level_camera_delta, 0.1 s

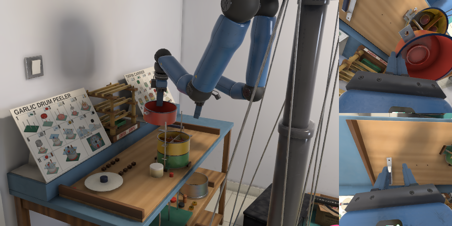R 165 546 1713, -17 99 4, -23 0 -97, 38. L -37 426 1509, -6 99 9, 10 10 -99, 4. Base. Camera 1480, 1 30 95, 100 -3 0

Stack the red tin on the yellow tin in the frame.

R500500500 L527513493494481495496 B500500500
